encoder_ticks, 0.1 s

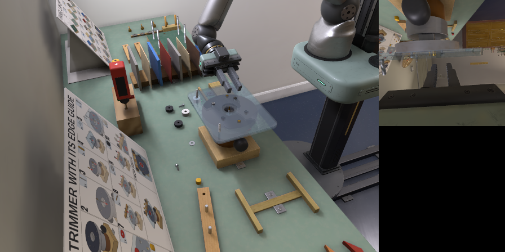R joints 10 39 7 112 76 74 29, 515 184 174, 0 96 -28, -100 -1 -3, 20. Torso joints 526. Base. Camera 837 805 641, -22 -72 -66, -94 33 -5
2158,2488,2132,3324,2915,2891,2379,20,526,0,0,2048

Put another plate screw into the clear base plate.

2163,2464,2115,3308,2879,2882,2363,20,526,0,0,2048
